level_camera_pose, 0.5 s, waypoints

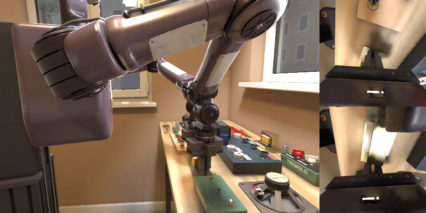R 145 315 552, 0 100 0, 96 0 28, 9. L 143 315 677, 0 100 0, 96 0 29, 9. Base. Camera 338, 0 15 99, 100 2 0
R536579388500600500596500528009 L536579419500600500596500529009 B500500500

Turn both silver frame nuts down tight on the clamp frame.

R535579388500600500586500449000 L537579419500600500586500449000
